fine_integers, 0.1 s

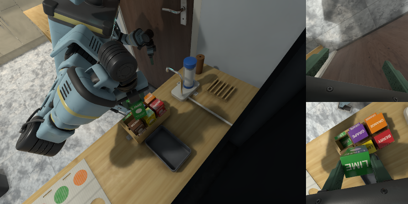R 291 -451 994, -8 15 -99, 90 43 -1, 50. L 319 252 631, 0 0 -100, 0 100 0, 110. Base. Camera 412 -752 1399, -11 58 -81, 99 -3 -15
29133,-45087,99414,-16003,-25271,-1282,4986,31868,25219,63084,15,-31393,-10,11000,0,0,0

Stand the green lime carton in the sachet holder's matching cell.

25872,-44421,99515,-13711,-26516,-1082,4771,31864,25222,63129,17,-31401,-11,11000,-6,-5,-1
